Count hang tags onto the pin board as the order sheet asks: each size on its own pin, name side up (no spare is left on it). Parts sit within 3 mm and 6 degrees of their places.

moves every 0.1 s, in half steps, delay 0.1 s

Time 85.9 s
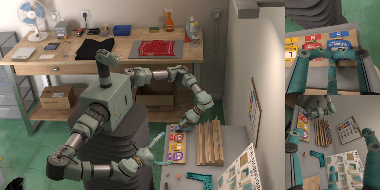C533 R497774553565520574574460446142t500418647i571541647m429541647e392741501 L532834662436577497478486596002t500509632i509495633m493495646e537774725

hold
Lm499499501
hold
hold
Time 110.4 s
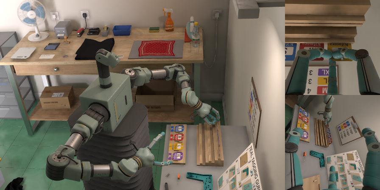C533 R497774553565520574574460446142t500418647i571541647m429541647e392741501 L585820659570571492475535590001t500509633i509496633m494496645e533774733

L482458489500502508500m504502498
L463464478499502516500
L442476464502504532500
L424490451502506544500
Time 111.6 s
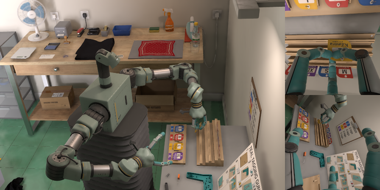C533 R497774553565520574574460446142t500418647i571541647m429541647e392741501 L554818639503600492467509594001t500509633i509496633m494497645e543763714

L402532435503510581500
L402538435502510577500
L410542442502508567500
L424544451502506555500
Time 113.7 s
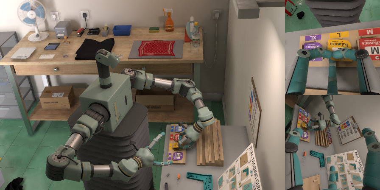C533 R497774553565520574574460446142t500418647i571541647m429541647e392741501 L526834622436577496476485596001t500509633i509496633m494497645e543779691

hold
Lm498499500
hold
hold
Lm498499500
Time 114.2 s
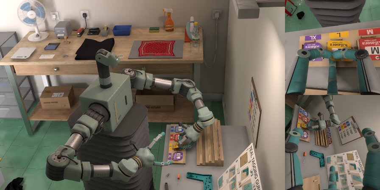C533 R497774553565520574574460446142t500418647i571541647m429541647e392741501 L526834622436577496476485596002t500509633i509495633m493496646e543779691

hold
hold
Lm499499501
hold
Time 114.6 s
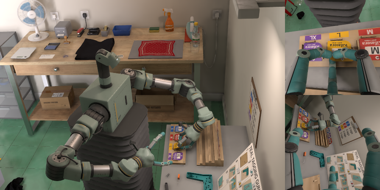C533 R497774553565520574574460446142t500418647i571541647m429541647e392741501 L526834622436577496476485596004t500509633i509495633m491495646e543779691

hold
Lm499500500
Lm498500501
Lm499500501
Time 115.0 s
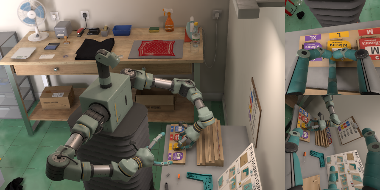C533 R497774553565520574574460446142t500418647i571541647m429541647e392741501 L526834622436577496476485596004t500509633i509495633m491494646e543779691

L498498500
L493498495m499499501
L492498489m498499500
L491498483
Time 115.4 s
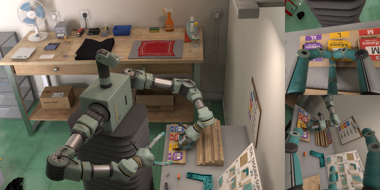C533 R497774553565520574574460446142t500418647i571541647m429541647e392741501 L526834621436577496476485596004t500509633i509495633m490495647e543779690

L494498481
L503496481m499498500
L514492487500500498500m499498501
L528484497501500496500m500499501
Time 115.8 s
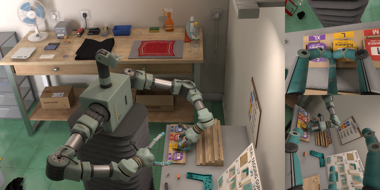C533 R497774553565520574574460446142t500418647i571541647m429541647e392741501 L526834618436577496476485596005t500509633i509495633m489494646e543779688

L547472511499498484500m500501500
L564458527498496468500m501501500e511462524
L581448542496494448500
L589442552498492433500
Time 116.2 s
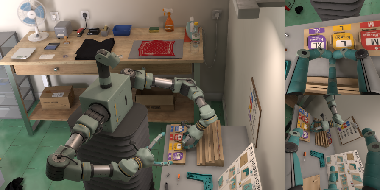C533 R497774553565520574574460446142t500418647i571541647m429541647e392741501 L533830619444583495474488596005t500509633i509495633m489494647e544776688

L590440558497490421500
L588442559497490417500
L584444557496490413500
L582446556496490413500
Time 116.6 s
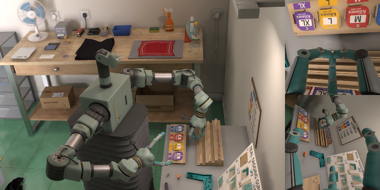C533 R497774553565520574574460446142t500418647i571541647m429541647e392741501 L548822628481598492467501594005t500509633i509495633m490494647e545766700

L582448556496490413500
L584450555496490413500e487490561
L585454553495490418500e486504554
L585458549496490423500e486518543
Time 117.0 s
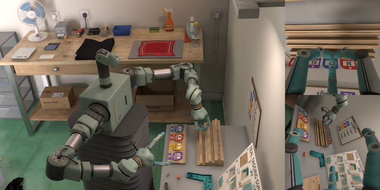C533 R497774553565520574574460446142t500418647i571541647m429541647e392741501 L565814637533594491467520592005t500509633i509495633m490494647e543761713

L584466537495492432500e488522533
L582480523497494440500
L569500511499494451500
L552524504499496464500
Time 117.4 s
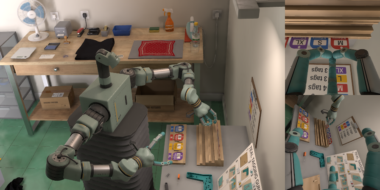C533 R497774553565520574574460446142t500418647i571541647m429541647e392741501 L577810641560580491472531591005t500509633i508495633m490494647e542764717

L533540502499496474500
L514548501
L504546501
L500540502
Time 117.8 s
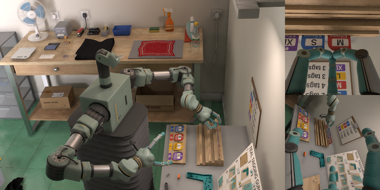C533 R497774553565520574574460446142t500418647i571541647m429541647e392741501 L583816642570571492474535590005t500509633i509495633m490494647e541770717

L498530502
hold
hold
hold
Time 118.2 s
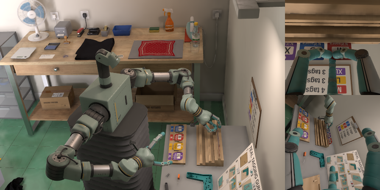C533 R497774553565520574574460446142t500418647i571541647m429541647e392741501 L583821642571570492475536590005t500509633i509495633m490494647e540774717

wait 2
Lm503502498
hold
Lm503502499
Lm502502499
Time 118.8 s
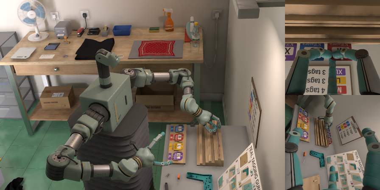C533 R497774553565520574574460446142t500418647i571541647m429541647e392741501 L583821642571570492475536590003t500509633i509495633m492495646e540774717

Lm502502499
Lm503502499
hold
hold
Lm503501499
Lm504502498
hold
Lm504502498
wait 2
L498490502
L498480502
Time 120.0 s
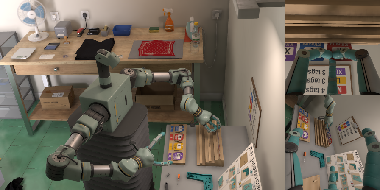C533 R497774553565520574574460446142t500418647i571541647m429541647e392741501 L583821642571570492475536590001t500509633i509496633m494497645e540774717

L500466502
L496458501500502502500
L478458502500502510500
L456466502501504524500
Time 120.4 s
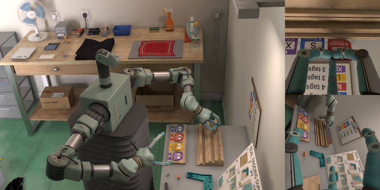C533 R497774553565520574574460446142t500418647i571541647m429541647e392741501 L583816642570571492475535590001t500509633i509496633m494497645e541772717

L429478503502506542500
L411492503503508560500
L403504504504510575500
L399512503505510582500
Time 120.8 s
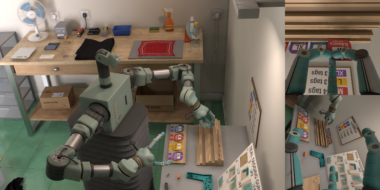C533 R497774553565520574574460446142t500418647i571541647m429541647e392741501 L570814642548587491470526592001t500509633i509496633m494497645e542765718

L401516502504510587500
L405516502505510589500
L407520501503510589500
L409522501503512589500
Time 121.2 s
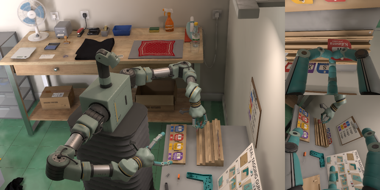C533 R497774553565520574574460446142t500418647i571541647m429541647e392741501 L556818642510599492467511594001t500509633i509496633m494497645e542762717

L406530499503512589500
L404536500503512589500
L409544501503510581500
L417548501503508571500
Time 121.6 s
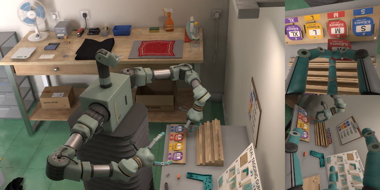C533 R497774553565520574574460446142t500418647i571541647m429541647e392741501 L540823642463593494471494596001t500509633i509496633m494497645e543764714

L435548502502506553500
L456546502501504536500
L474532503500502522500
hold
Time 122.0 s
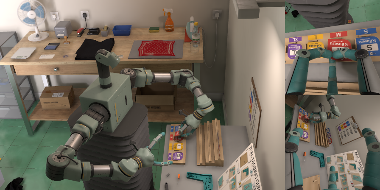C533 R497774553565520574574460446142t500418647i571541647m429541647e392741501 L530830642439579497477486596001t500509633i509496633m494497645e543772710

hold
hold
hold
hold
L500502502
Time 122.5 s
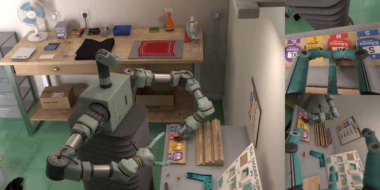C533 R497774553565520574574460446142t500418647i571541647m429541647e392741501 L529831642436577497478485596001t500509633i509496633m494497645e542774709

L500506502500498498500
L500510502
L498510502
L498510502
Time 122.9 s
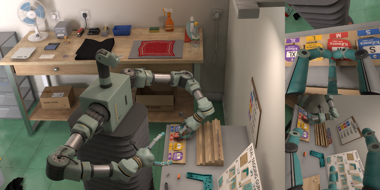C533 R497774553565520574574460446142t500418647i571541647m429541647e392741501 L529833642436577497477485596001t500509633i509496633m494497645e542775709

L498508500
hold
hold
L498500502
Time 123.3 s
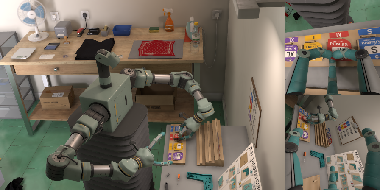C533 R497774553565520574574460446142t500418647i571541647m429541647e392741501 L529834642437577496477485596001t500509633i509496633m494497645e542776709

hold
hold
hold
Lm498499500
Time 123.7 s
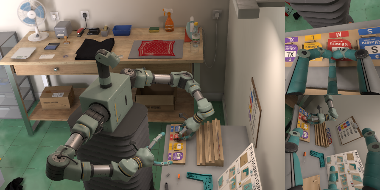C533 R497774553565520574574460446142t500418647i571541647m429541647e392741501 L529834642437577496477485596001t500509633i509496633m494497645e542776709

hold
hold
Lm498499500
hold
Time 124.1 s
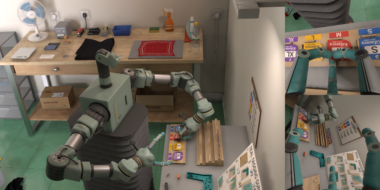C533 R497774553565520574574460446142t500418647i571541647m429541647e392741501 L529834642437577496477485596003t500509633i509495633m492495646e542776709

hold
hold
Lm499499501
hold
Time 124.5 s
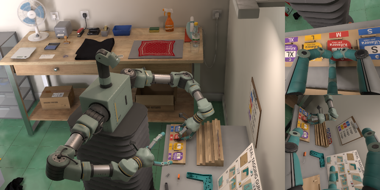C533 R497774553565520574574460446142t500418647i571541647m429541647e392741501 L529834642437577496477485596003t500509633i509495633m491495646e542776709

hold
Lm498499501
Lm497499501
hold
L498498500m496499502
L495498495
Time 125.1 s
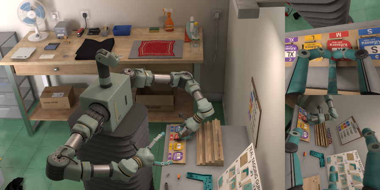C533 R497774553565520574574460446142t500418647i571541647m429541647e392741501 L529834642437577496477485596004t500509633i509495633m491495646e542776709

L492498489m497498502
L491500483
L494500481m498496501
L501498482m498496501
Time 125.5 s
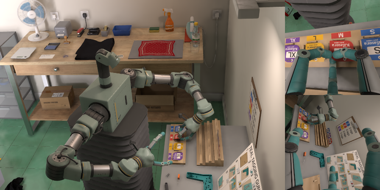C533 R497774553565520574574460446142t500418647i571541647m429541647e392741501 L528834640437577497477485596004t500509633i509495633m490495646e542776707

L511492484m498496501
L522484488
L529466494m500501500
L531448502m501502500
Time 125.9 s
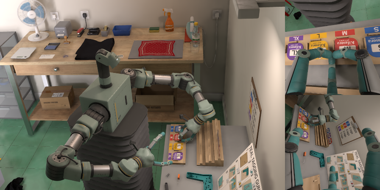C533 R497774553565520574574460446142t500418647i571541647m429541647e392741501 L530833637437577497477485596006t500509633i509495633m489492647e543775705

L523444506
L516458507
hold
L501490504
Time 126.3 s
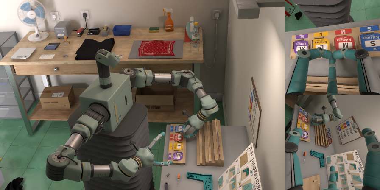C533 R497774553565520574574460446142t500418647i571541647m429541647e392741501 L534826638437577496477486596005t500509633i509495633m490493647e544770704

Lm500501500
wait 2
L498482502499500492500t500506500i505497500m497498487
L499464504497500482500t500515501i512493500m490494486
L501446506494500471500t500521502i519489501m481489491
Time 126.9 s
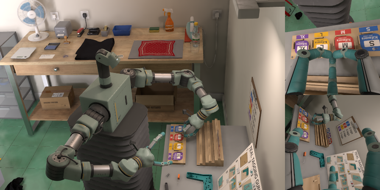C533 R497774553565520574574460446142t500418647i571541647m429541647e392741501 L534825638437578496477486596005t500510633i509495633m490495644e544769704

L503436507495500464500t500520505i520488507m479488503e500456531
L506430509495500460500t500515505e499452529
L510428510494500458500t500508504e497454529
L514428510494500458500m497498501e497448527
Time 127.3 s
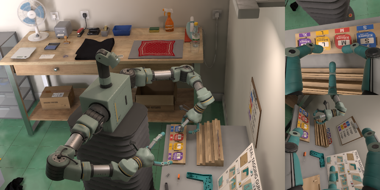C533 R497774553565520574574460446142t500418647i571541647m429541647e391741501 L535817638451587495475492596053t500534637i530483638m470483639e544763709

L517430513494500458500t500501501e495450527
L519430515494500458500t500502501
L521434516494500458500t500501500
L519440515495500462500t500500499
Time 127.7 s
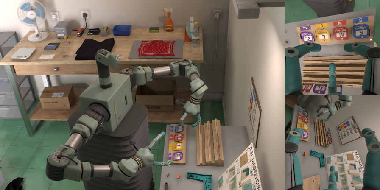C533 R497774553565520574574460446142t500418647i571541647m429541647e392741501 L538807640472596492474501597059t500538640i532481639m467481640e543755714

L517450513496500468500t500499500
L512466510
hold
L503492504499500496500
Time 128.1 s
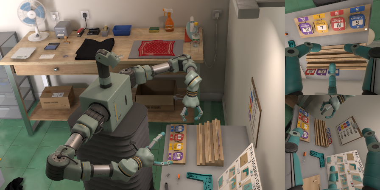C533 R497774553565520574574460446142t500418647i571541647m429541647e392741501 L542799641490599490475507596059t500538640i532481639m467481640e542749717

hold
hold
hold
hold
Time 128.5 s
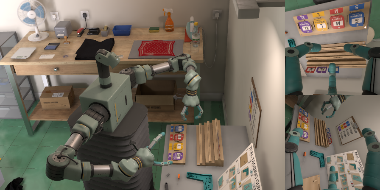C533 R497774553565520574574460446142t500418647i571541647m429541647e392741501 L542798642491599489475508596059t500538640i532481639m467481640e542748718

hold
hold
hold
hold
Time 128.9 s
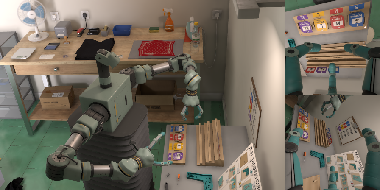C533 R497774553565520574574460446142t500418647i571541647m429541647e392741501 L542798642491599489475508596059t500538640i532481639m467481640e542748718

hold
